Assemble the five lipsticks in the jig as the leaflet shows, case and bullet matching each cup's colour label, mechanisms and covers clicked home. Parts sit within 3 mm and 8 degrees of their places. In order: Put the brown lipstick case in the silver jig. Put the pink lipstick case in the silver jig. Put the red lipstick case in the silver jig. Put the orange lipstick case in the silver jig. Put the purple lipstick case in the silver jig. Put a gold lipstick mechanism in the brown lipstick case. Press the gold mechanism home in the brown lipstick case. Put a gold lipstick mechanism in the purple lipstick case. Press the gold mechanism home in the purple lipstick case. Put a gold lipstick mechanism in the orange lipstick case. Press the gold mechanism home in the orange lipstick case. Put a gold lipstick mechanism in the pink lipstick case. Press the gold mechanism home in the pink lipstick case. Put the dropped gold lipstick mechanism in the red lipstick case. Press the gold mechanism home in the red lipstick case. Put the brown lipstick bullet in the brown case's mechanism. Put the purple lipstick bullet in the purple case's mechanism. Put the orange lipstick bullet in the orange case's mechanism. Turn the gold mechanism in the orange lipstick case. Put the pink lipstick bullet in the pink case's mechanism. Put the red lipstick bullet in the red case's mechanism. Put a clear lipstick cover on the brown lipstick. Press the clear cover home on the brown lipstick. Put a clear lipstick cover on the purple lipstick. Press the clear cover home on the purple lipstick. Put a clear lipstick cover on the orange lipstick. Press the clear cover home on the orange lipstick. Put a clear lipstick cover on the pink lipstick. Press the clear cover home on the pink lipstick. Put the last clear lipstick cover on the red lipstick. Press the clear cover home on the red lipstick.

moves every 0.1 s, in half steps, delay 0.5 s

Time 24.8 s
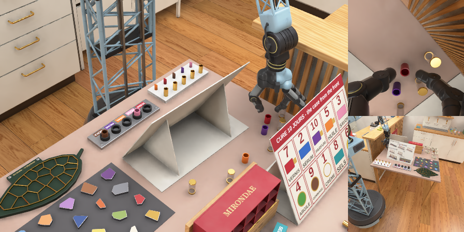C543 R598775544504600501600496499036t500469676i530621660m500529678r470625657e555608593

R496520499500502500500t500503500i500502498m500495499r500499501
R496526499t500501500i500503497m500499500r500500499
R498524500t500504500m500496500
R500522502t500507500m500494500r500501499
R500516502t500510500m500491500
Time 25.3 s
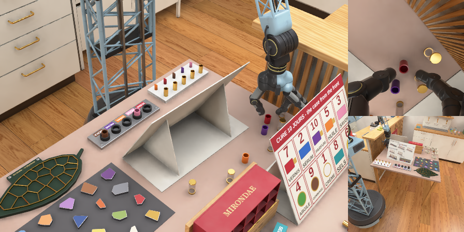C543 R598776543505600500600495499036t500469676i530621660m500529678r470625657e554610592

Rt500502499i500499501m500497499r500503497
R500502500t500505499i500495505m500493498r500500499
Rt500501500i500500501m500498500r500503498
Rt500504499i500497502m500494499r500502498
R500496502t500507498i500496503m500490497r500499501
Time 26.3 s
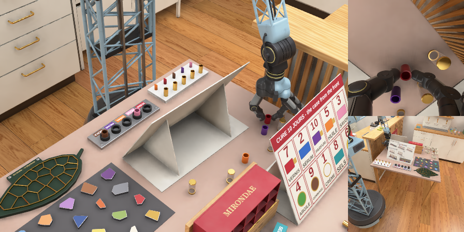C543 R597782543505600500600495498018t500478675i530620661m500519678r470620661e555615591

R424466598500492502500r500494504
R402470580502492500500
R385472564502492500500
R371474542502492500500
R366476531502492502500
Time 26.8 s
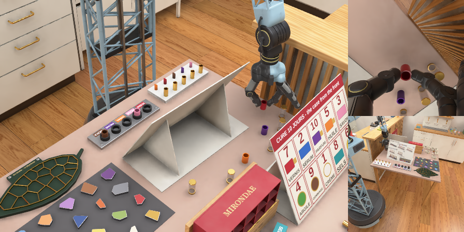C543 R593774556505600499600495502016t500479676i530606672m500518677r470610669e554603595

R363480518502494502500
R363484508502496500500
R363490498
R361494487
R364502477503502503500
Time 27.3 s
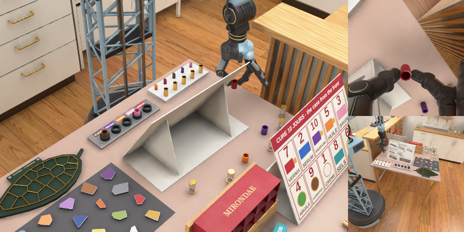C543 R565766573505600498599495510016t500479676i530606672m500518677r470605672e543586596

R368508466502506502500
R373518453502510500500
R378526443502512500500
R385532437500512500500
R398534436500514502500
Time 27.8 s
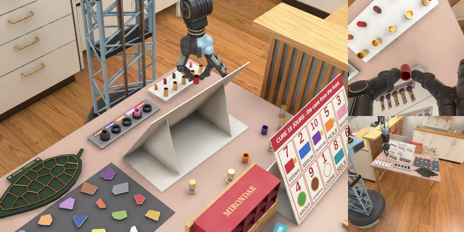C543 R530763573505600499599495512016t500479676i530606672m500518677r470605672e519579587

R423532450500512502500
R450526466500508500500
R477516484
hold
hold
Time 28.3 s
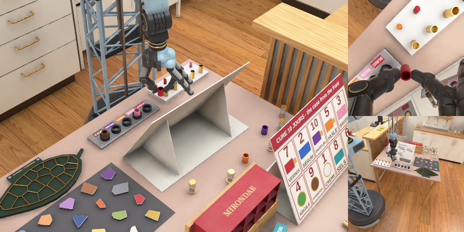C543 R499769560505600500600495503016t500479676i530606672m500518677r470605672e490584577

hold
R500500500
hold
R500506500
R500512500502500502500
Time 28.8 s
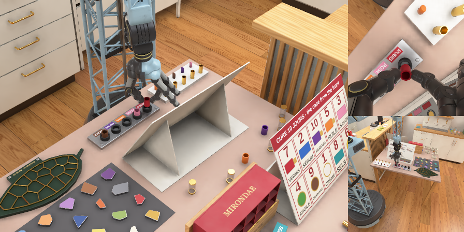C543 R490773554505600500600495498016t500479676i530606672m500518677r470605672e478590574

R500516500
R502516498500500500500
R500518500
R498518500
R500518500
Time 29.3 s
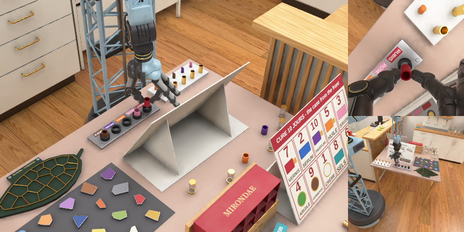C543 R490774554505600500600495498016t500479676i530606672m500518677r470605672e478591573

R502510500
R500504500
hold
hold
R500500500t500505498i500502499m500492497
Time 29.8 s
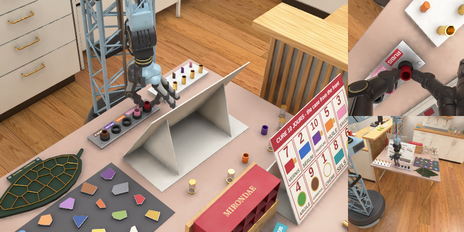C543 R490779554504600501600496498016t500479676i530606672m500518677r470605672e479595571

R500496500500498500500t500502499i500501500m500497499
Rt500499500m500501500
R500498500500502500500
Rt500499500
Rt500499500m500501500
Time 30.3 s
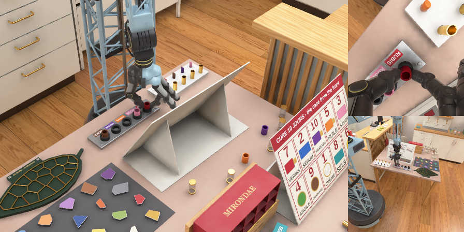C543 R490779554504600501600496498016t500479675i530606672m500518677r470605672e480596571

Rt500497500m500503500
Rt500495500m500504500
Rt500496500i500504497r500504498
R502496500t500499500i500511492m500501500r500511493
R502478498500498500500t500497500m500504500
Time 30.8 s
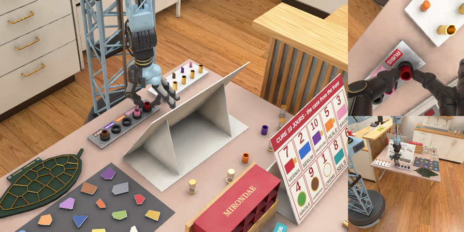C543 R490779554504600500600496498020t500477676i530605672m500520678r470605672e480595571

R507454495500496500500t500496500i500517487m500504500r500514489
R524426483500486500500m500504500e509438531
R546408468500474500500i500509493e518428539
R566400455500466500500i500505495r500505496e519428541
R573400449500464500500i500503497r500503497e515436540
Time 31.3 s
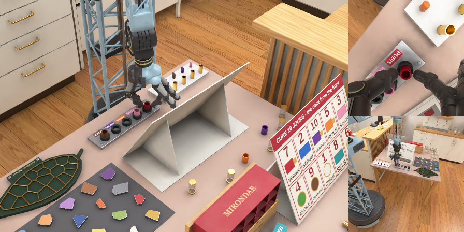C543 R490778554504600501600496498027t500473676i530608670m500524678r470610669e480595571

R576400446502464500500e512444538
R576400446502464500500r500502498e507452534
R576400446500466500500e505458532
R574400445500470500500e504464528
R575402443500472498500e505474522
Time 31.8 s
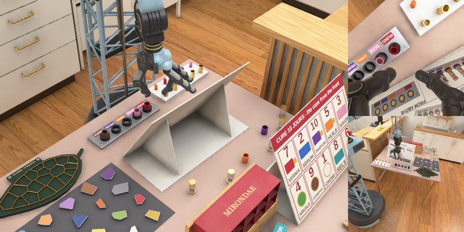C543 R500758547504600501598496517035t500469676i530622659m500528678r470623659e482580579

R577406440500472498500
R582416437500472500500
R589426432500474500500
R594452429500476500500
R593484425500478500500
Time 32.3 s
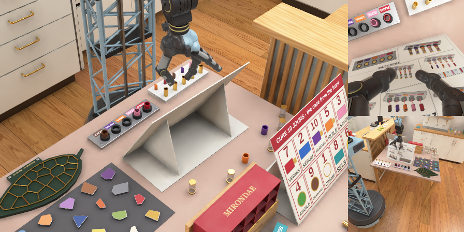C543 R519732533503600502589496546036t500469676i530624657m500528678r470624657e485568588

R593522425500480500500
R593552427500480498500
R586580438500478498500
R576600446498476500500
R565616459496472499500
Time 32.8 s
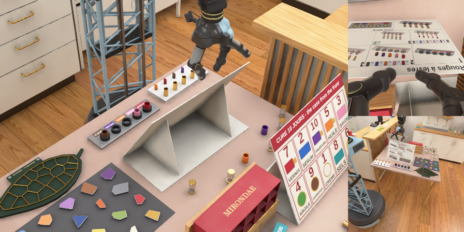C543 R541713516503600503576496565036t500469676i530624657m500528678r470625657e490568589

R554624471496470499500
R541632481496468499500
R534634487497470497500
R524634495497474497500
R515626499497480497500
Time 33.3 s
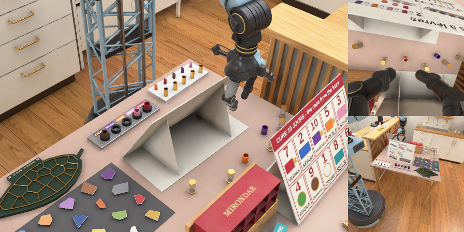C543 R562730499502600505561495579036t500469676i530624657m500528678r470625657e503593575

R508602502498488500500
R504572501
R502538500
hold
hold
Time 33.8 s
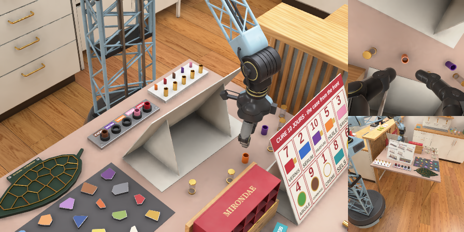C543 R572763495502600505539495592036t500469676i530624657m500528678r470625657e513623567

hold
R498510502t500502500m500499500
R497520503m500498500
R499528504t500505499i500496503m500493499r500496503
R500526500t500502500i500501500m500498500r500501500
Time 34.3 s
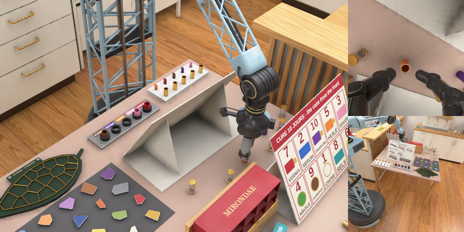C543 R572775495502600505536495593036t500469676i530624657m500528678r470625657e516637566

R500522500t500505500m500496500r500501499
R500514500m500497501
R500508500t500504500
Rt500504500m500496500
Rt500504500m500495500
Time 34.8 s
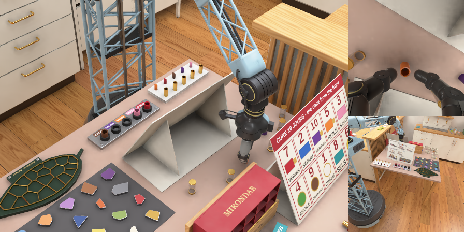C543 R572779496502600505536495593029t500472675i530622659m500525677r470623659e516639566

Rt500504500
Rt500501500m500497499
Rt500503499i500496504m500493497r500496504
Rt500506497i500493506m500488495r500493506
Rt500507497
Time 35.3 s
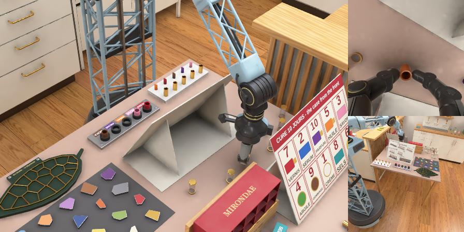C543 R572782496502600505536495593020t500477676i530625657m500521678r470624657e516642566

Rt500508497i500492506m500489496r500492506
Ri500492506r500492506
Ri500492506r500492506
R500496500i500492505r500492505
R500474500i500492505r500492505
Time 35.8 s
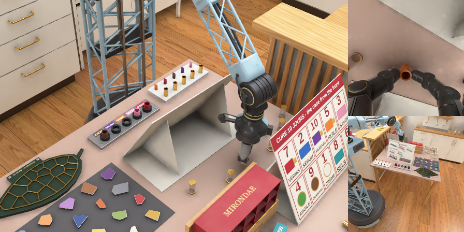C543 R572782496502600504536495593017t500478676i530620661m500519678r470620661e516642566

R498446500498502500500i500492505r500492505
R493410494498506500500i500492505r500492505
R486386491500512500500
R476372486502520500500
R466370486502526500500
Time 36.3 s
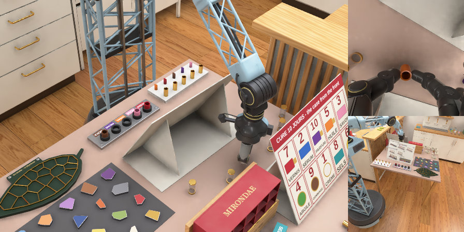C543 R572782496502600504536495593017t500478675i530608669m500519678r470608670e516642566

R457370490502528500500
R452372495502528500500
R443376506502526500500
R437382516502524500500
R426390526502522500500
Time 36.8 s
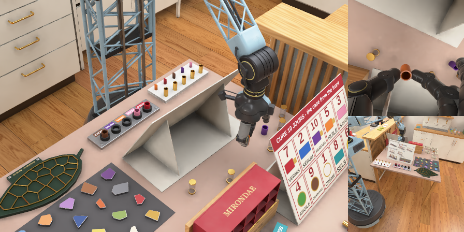C543 R569756494502600503546496589017t500478675i530600675m500519678r470599675e512622567

R420398535502522500500
R410416545502522500500
R404438552502522500500
R399472557504522501500
R399504555504520501500
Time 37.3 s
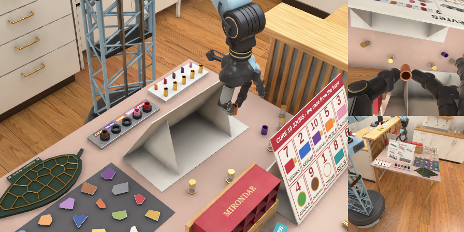C543 R555725495503600502565496576017t500478675i530599675m500519678r470599675e502595574

R399540555502520500500
R400564553502522500500
R404580550502522500500
R409590547502522500500
R414594544500522500500
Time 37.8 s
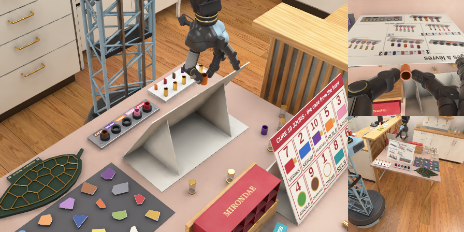C543 R531710507504600502578496562017t500478675i530599675m500519678r470599675e487571586

R416596542500524500500
R417596541500526500500
R417596539500526500500
R415598538500528500500
R416598536500530500500
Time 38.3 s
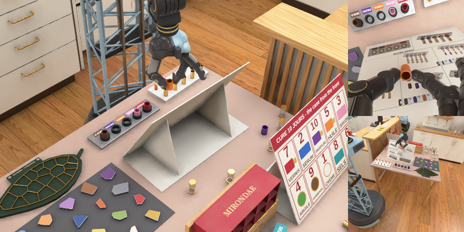C543 R507728520504600502589496546017t500478675i530599675m500519678r470599675e477569587

R423598534500528500500
R432594528500526502500
R454578520500518502500
R473556512500510502500
R490530506
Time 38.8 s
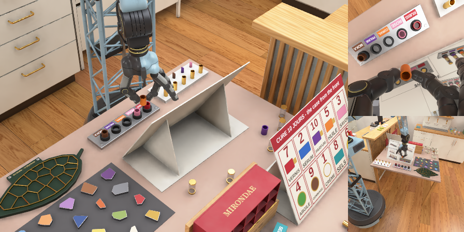C543 R486753530505600501597495524017t500478675i530599675m500519678r470599675e469579580

hold
R500500500498500500500
hold
hold
R500504500
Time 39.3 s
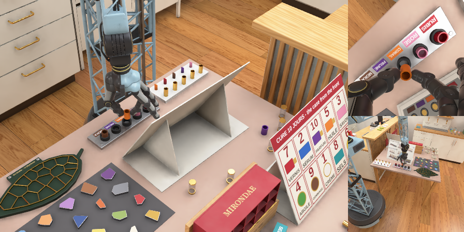C543 R473773536504600501600496507017t500478675i530599675m500519678r470599675e463594573

R498510500
R498516500
R498518500
R500520500
R500518500
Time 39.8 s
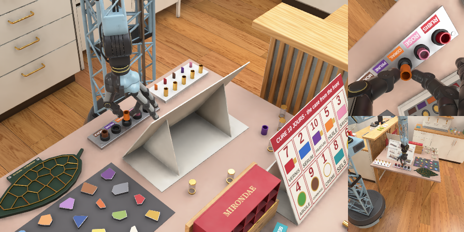C543 R473774536505600500600495507017t500478675i530599675m500519678r470599675e462595573

R500516500
R500510500
hold
hold
R500500500t500504499m500494499
